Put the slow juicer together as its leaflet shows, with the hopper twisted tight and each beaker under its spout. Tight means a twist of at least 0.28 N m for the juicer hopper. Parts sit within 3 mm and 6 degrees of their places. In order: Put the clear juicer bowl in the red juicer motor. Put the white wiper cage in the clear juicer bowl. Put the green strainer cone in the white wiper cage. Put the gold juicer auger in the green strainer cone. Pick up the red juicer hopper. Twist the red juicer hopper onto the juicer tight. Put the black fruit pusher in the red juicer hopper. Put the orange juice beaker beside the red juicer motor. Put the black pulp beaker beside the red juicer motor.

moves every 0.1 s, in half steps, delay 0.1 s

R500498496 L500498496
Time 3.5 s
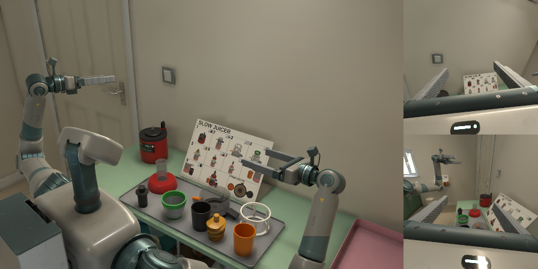C528 R545664523425507566566514573128e565724433 L406624607585507552552474419128e325700572

L510510498
L523528502500498504500
L545556507499496507500
L564580514497492512500
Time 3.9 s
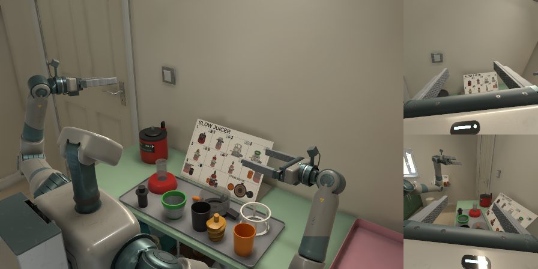C528 R545664523425507566566514573128e565724433 L408627608585508553553475419128e326701572

L578598512496490515500
L585604511493488519500
L589606506492486521500
L590604504491484524489
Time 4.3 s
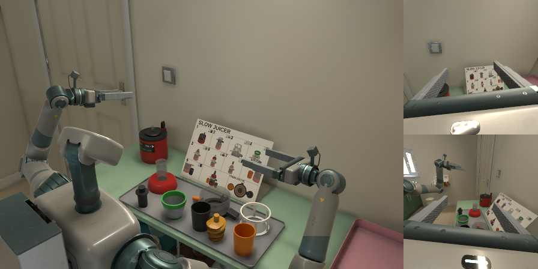C528 R545664523425507566566514573128e565724433 L422644610580518557560478423128e327706571

L579590498491484524500
L562570495492486519500
L546554494492488517500
L535544494493490514500e522460523
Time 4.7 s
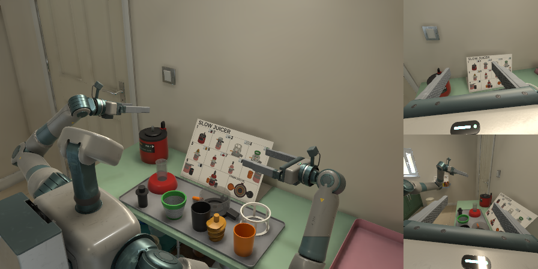C528 R545664523425507566566514573128e565724433 L435659611571531563570483431117e323695571

L535542494493490512486e562506542
L548550493490488516500e618544566
L563560488487484519500e653548576
L576570479484482523485e678532573
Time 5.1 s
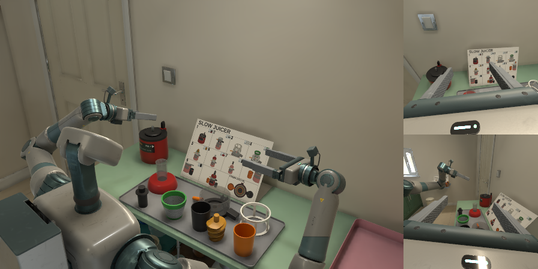C528 R545664523425507566566514573128e565724433 L442668610563540566576485436103e331693577

L586578471483478526500e676504563
L591582464482476526485e662474552
R498498496 L593584458482476526500e646456542
L592584456482478524486e634450530
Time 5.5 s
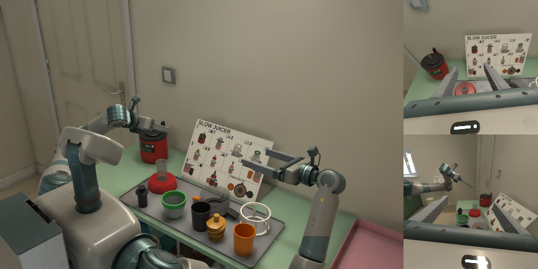C528 R545664523425507566566514573128e565724433 L457682606547556568585491448073e360695589

L591588455483480519500e624452519
L590590453484482517487e614452512
L590592451484484514500e607456507
L586594453487488510500e599458499
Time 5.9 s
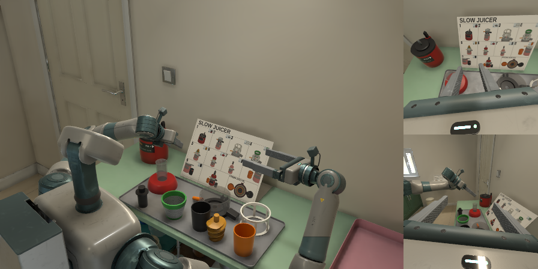C528 R545664523425507566566514573128e565724433 L473698599532567567591497460046e382686593

L585596455488490508500e595464495
L581600457492494506500e587464492
L578604459494496505500e588468489
L573600463495498503500e582478486
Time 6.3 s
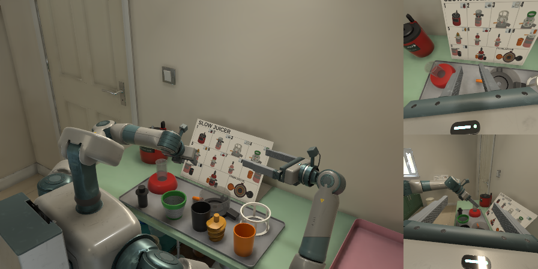C528 R545664523425507566566514573128e565724433 L488715591524572565594500466046e400679592

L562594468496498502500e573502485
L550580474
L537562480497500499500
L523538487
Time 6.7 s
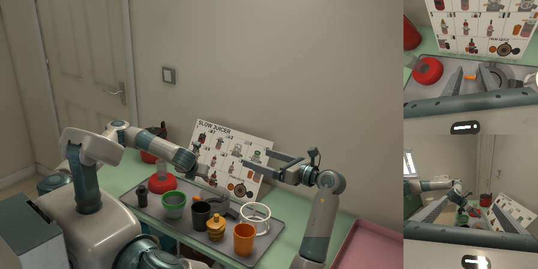C528 R545664523425507566566514573128e565724433 L499731586521574564595501467046e413678590

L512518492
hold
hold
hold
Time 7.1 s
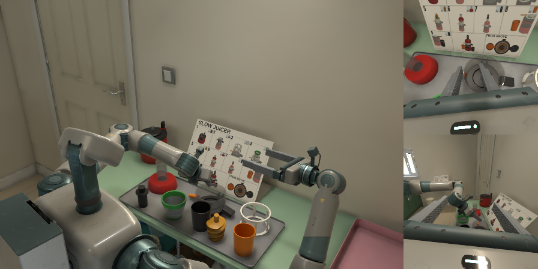C528 R545664523425507566566514573128e565724433 L501735585522574563595500467046e416681589

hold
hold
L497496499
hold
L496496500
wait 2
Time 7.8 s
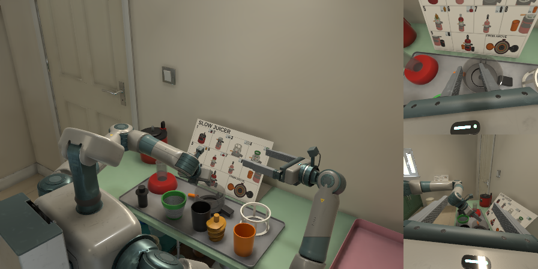C528 R545664523425507566566514573128e565724433 L501734585522574563594500467046e416681589

hold
L486498513500506500500
L476500529500510500500
L470500539500514500500
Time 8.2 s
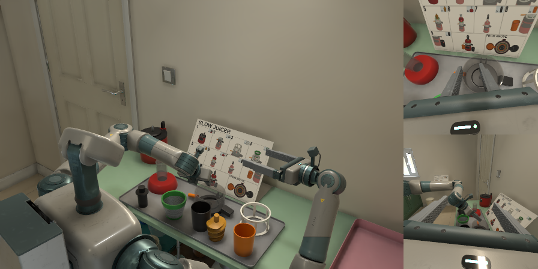C528 R545664523425507566566514573128e565724433 L501734586523574563594500466046e415681589

L474500534500512500500
L483500521500508500500
hold
hold
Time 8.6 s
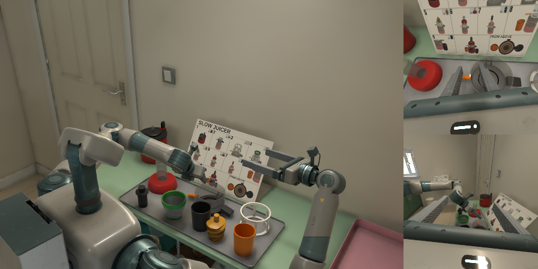C528 R545664523425507566566514573128e565724433 L496735592527574561592500460046e405681591

hold
hold
L497514499500502500500
L497530499
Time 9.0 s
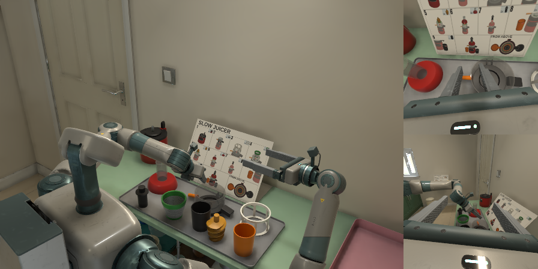C528 R545664523425507566566514573128e565724433 L496735592527574561591500460046e404681592

L497548499
L497556499e501532497
L497560499e503530496
L499556498
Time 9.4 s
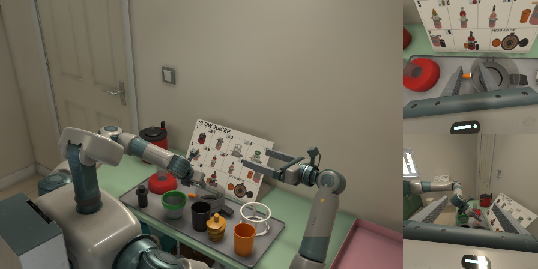C528 R545664523425507566566514573128e565724433 L496743592527574561591500459046e404685591

L498548496
L499534498
L497518499
hold
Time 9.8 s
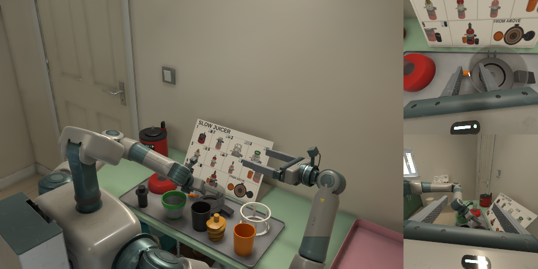C528 R545664523425507566566514573128e565724433 L496751592527574561591500459046e404690591

L497500499
L499498498500500500460
L499498498500500500460
L499498498500500500472
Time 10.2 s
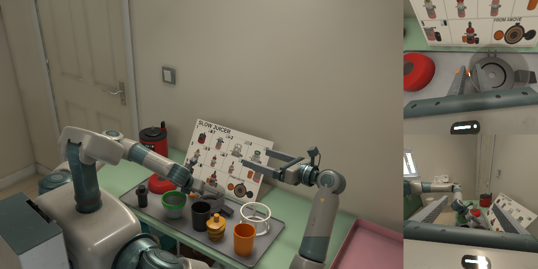C528 R545664523425507566566514573128e565724433 L496752592527574561591500459013e404690591

hold
L497496499
L497474499
L495448504
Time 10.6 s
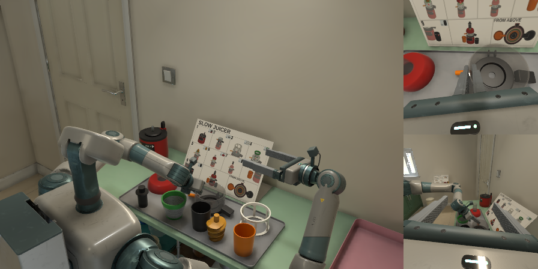C528 R545664523425507566566514573128e565724433 L496752592528574561591500459009e404690591

L487414519
L475390536e459436511
Re500500504 L460384556e434434511
Re500498504 L450390572e420440509
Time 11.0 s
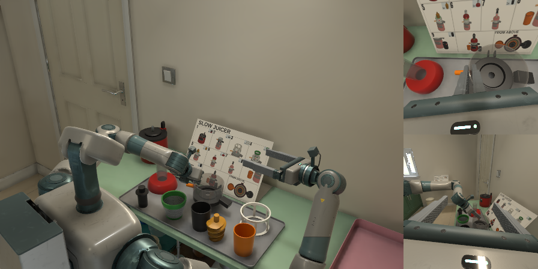C528 R545664523425507566566514573128e565724433 L494738596527575561591501459009e401684592

Re499498503 L443402585e410452505
L437412592e408460502
L433420596500498496500e408470497
L432426599e411472494
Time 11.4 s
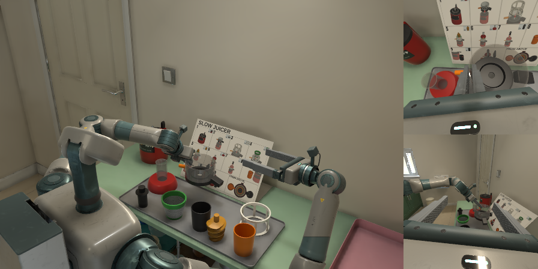C528 R545664523425507566566514573128e565724433 L484722611527575561591501458009e386674593

L429430602
L427436603
L425440604
L424446607501498497500
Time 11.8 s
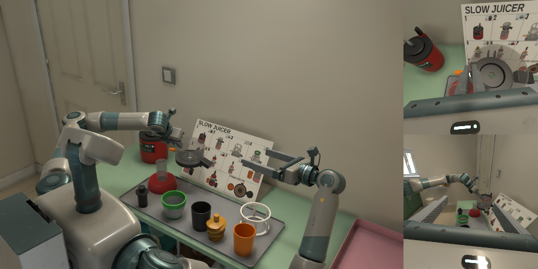C528 R545664523425507566566514573128e565724433 L472711629528575560591499459009e370670592

L424450607
L423454607e447494487
L423458607e456490487
L421464608500500496500
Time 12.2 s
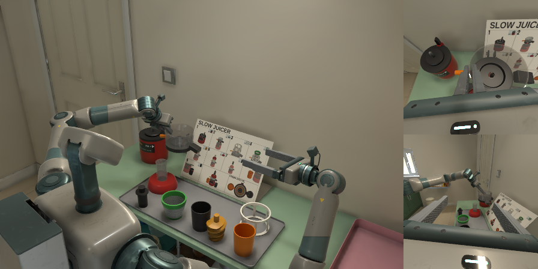C528 R545664523425507566566514573128e565724433 L459703648528575560591499459009e360669590

L419468609
L419474609
L419480609501498497500
L419486609
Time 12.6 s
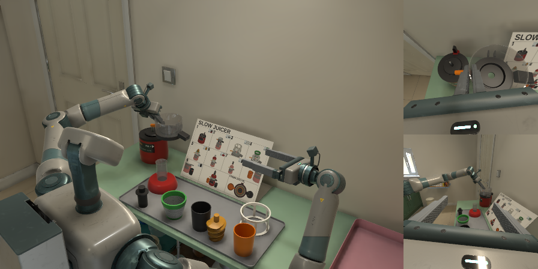C528 R545664523425507566566514573128e565724433 L445698667529575560591497459009e353668588

L419494609
L418500607501498497500e514500507
L425508598e519502507
L434512584e524502509
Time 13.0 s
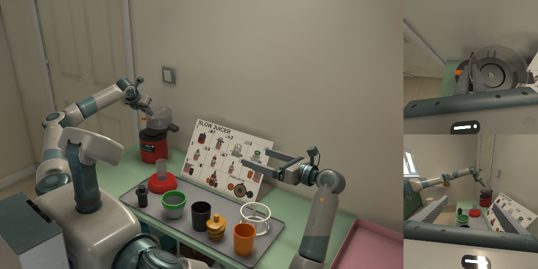C528 R545664523425507566566514573128e565724433 L431698687529575560591497460009e353669588

L450512563e523504507
L467508542
L483502521
hold
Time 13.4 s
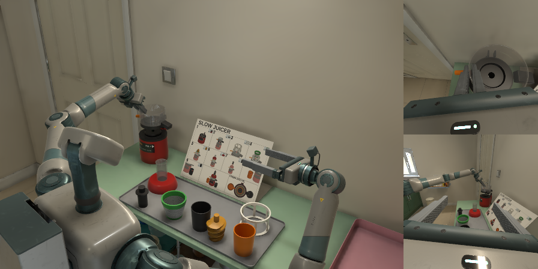C528 R545664523425507566566514573128e565724433 L423701698529574560592497460009e355669588

R500498496 L499496498
L500496496499500498500
hold
hold
L502510495497502499500
